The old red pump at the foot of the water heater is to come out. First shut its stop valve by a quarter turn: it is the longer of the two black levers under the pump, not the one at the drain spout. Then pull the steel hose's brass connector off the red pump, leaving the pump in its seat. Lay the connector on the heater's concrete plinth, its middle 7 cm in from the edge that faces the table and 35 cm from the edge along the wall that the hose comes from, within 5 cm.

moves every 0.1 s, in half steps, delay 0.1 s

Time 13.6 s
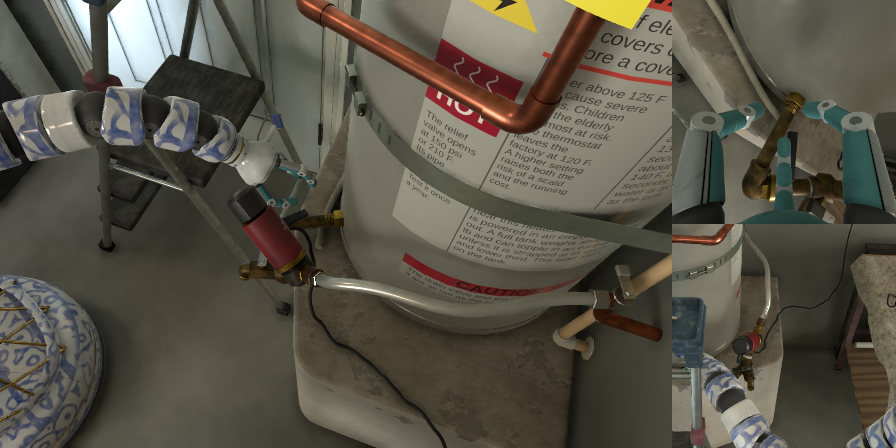C559 R487705397573568502521480404052t500466646i529517646m471517647e370657383

R450490487505480484500e425534476
R432486481505472476500e403556456
R417488480505468471500e389570438
R414484474504466468500e388582412
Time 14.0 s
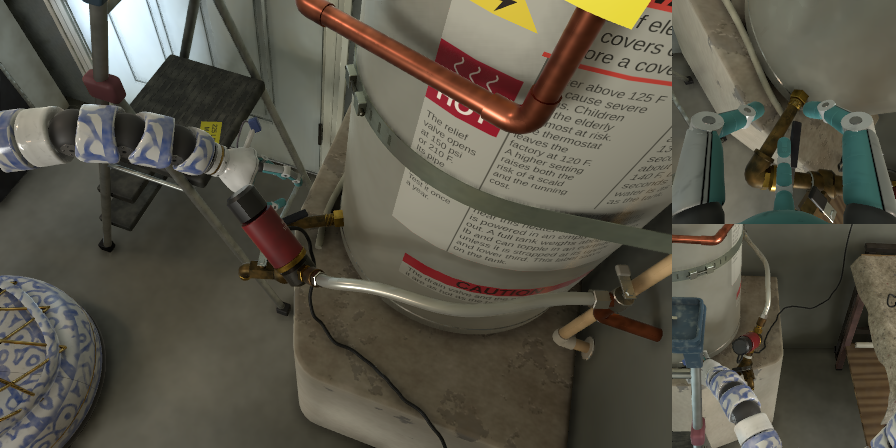C559 R481704395577563511529482406052t500466646i529517646m471517647e360661380

R412480473506464466500
R411480475506462466500e406592366
R411478478507460468500e416582360
R414478474506460469500e428570354
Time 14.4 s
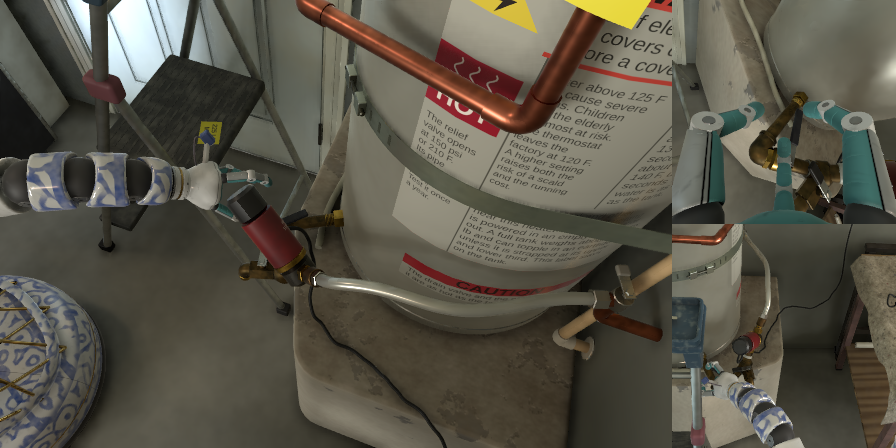C559 R465702391583546532546478414052t500466646i529517646m471517647e343675363

R418480465503460472500e445560347
R428480455500460477500e465548345
R444478445494462485500e485530358
R456480439490464490500e504518367
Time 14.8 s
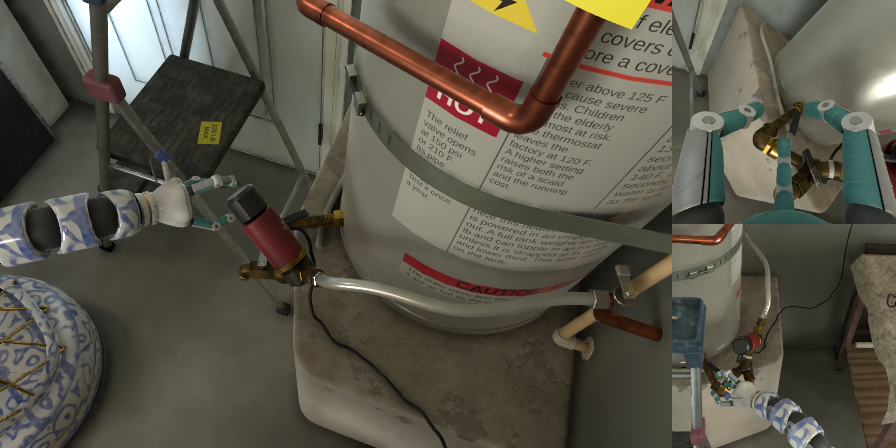C559 R453698384579534551560471425052t500466646i529517646m471517647e333685339

R471478433485466493500e524504373
R480482427481466498500
R491480420478468503500
R500482414475470506500
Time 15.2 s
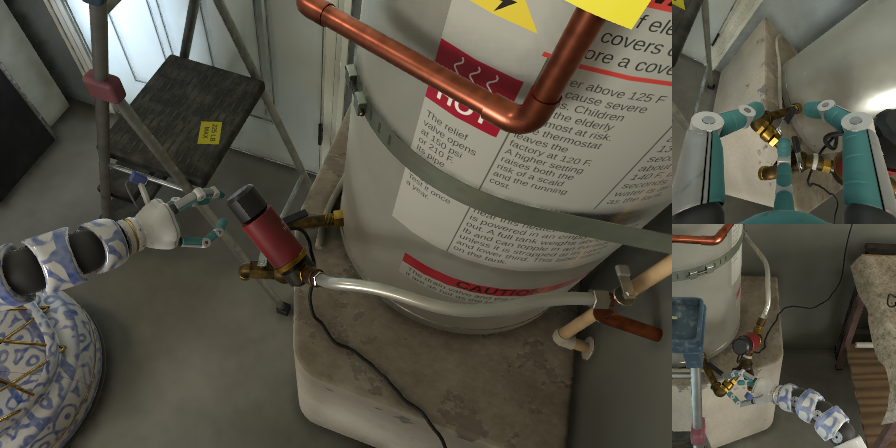C559 R448695373569536562572463441052t500466646i529517646m471517647e335687318

R509482409474472508500
R520478402473474509500
R529476396471472511500
R539474394473472512500
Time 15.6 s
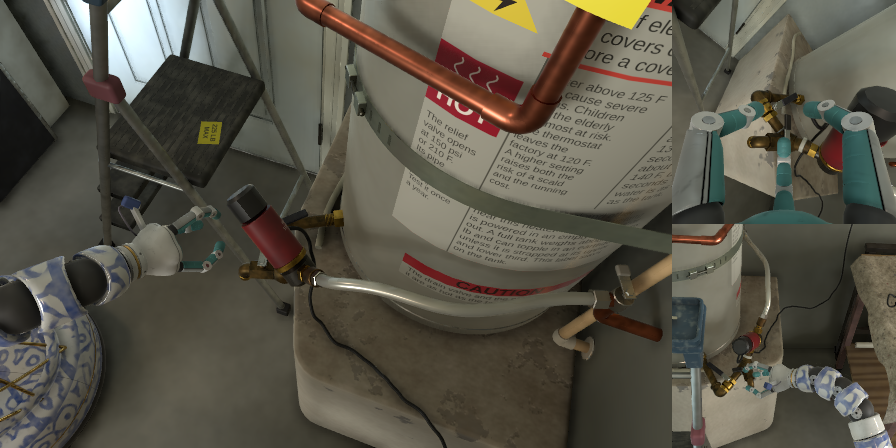C559 R449692359558548566581459459052t500466646i529517646m471517647e346683302

R552470396476472512500
R557470403479476511500
R565468411483478509500
R574466420490480507500
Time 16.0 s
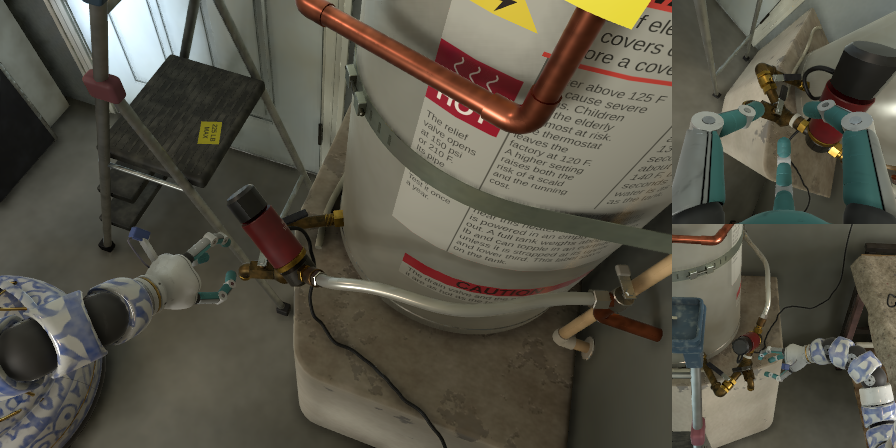C559 R457688342544560567589460478052t500466646i529517646m471517647e364676290

R580466428492480507500
R587466436495482506500
R588466444495482506500
R583476458495480506500e614440446
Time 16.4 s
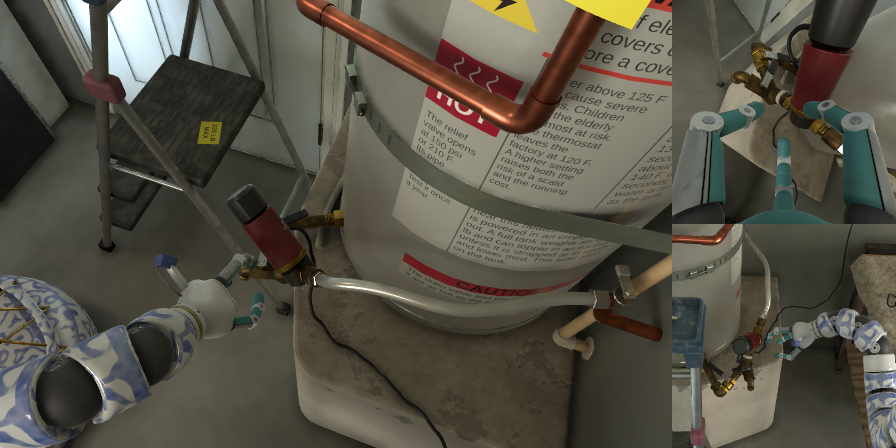C559 R470683330534564569592463490052t500466646i529517646m471517647e385668279

R575480474495480504500e605438452
R567488491494478501500e594440463
R560494503494478501500e587442478
R556496515494478501500e586444496
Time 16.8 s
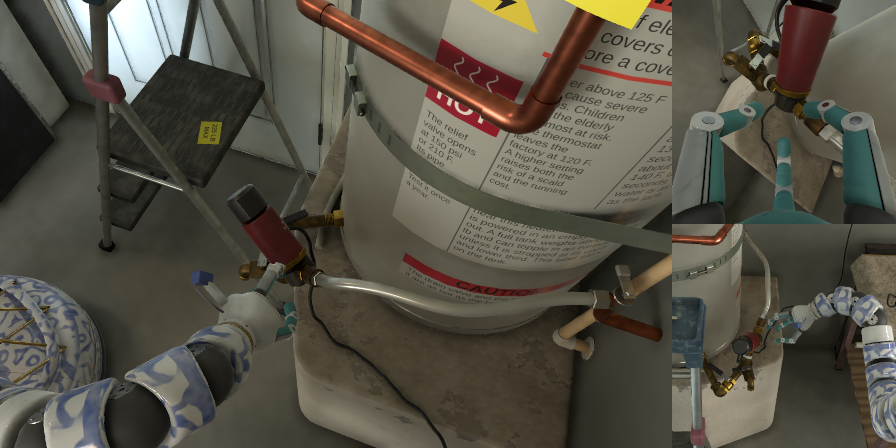C559 R483681326523566572594465503052t500466646i529517646m471517647e403659271

R552502524493476502500e584448509
R551502529493476500500e585452527
R548506529493476500500t500503500i497499500m503498500e582454535
R539506528493480500500t500506499i493496499m508495498
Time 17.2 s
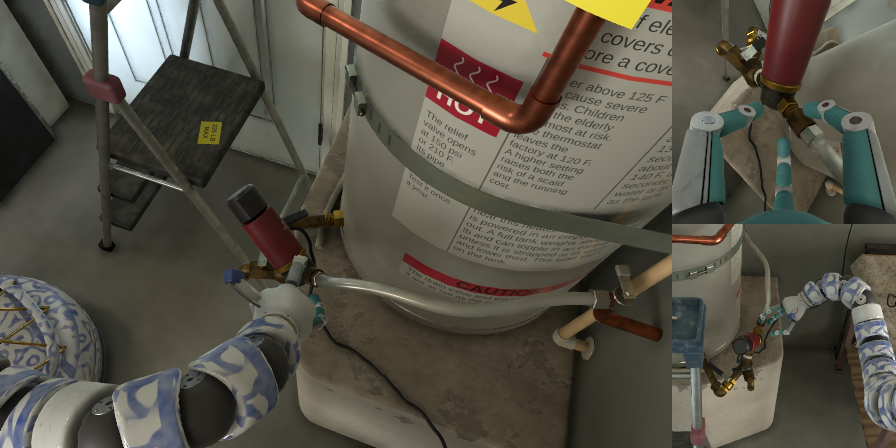C559 R491681329513568572593466515052t500466646i529517646m471517647e418650272

R532502524494484498500t500503500i498499500m503498500
R519502515496490499500t500507498i491495497m509495497
Rt500499501i501501501m498501501
Ri502501501
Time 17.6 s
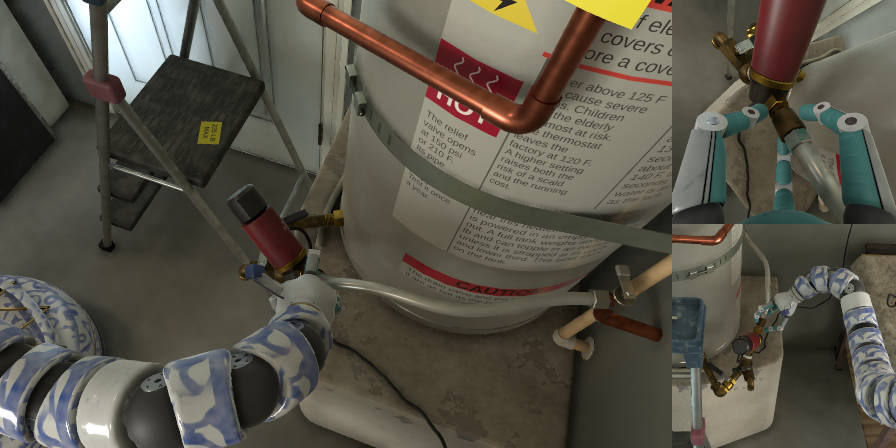C559 R497683333505570571591467526037t500472645i523513645m478513645e427644278

hold
hold
R496500505
R497502508t500507500i495497500m505497500
R497500508t500513500i490494500m511494500
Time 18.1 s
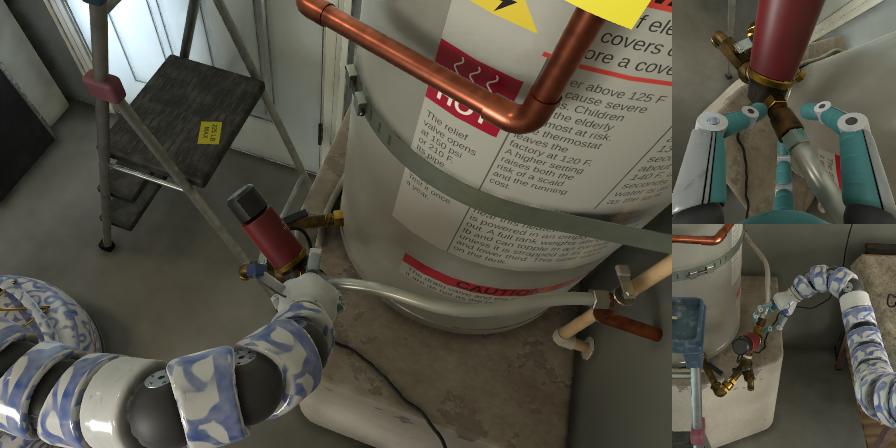C559 R497683334505571571590467527044t500470647i526515646m474515647e428644278

Rt500513500i490494500m511494500
Rt500503499i497498499m504498499
Rt500513493i486492492m514492491
Rt500524486i473485481m527484480
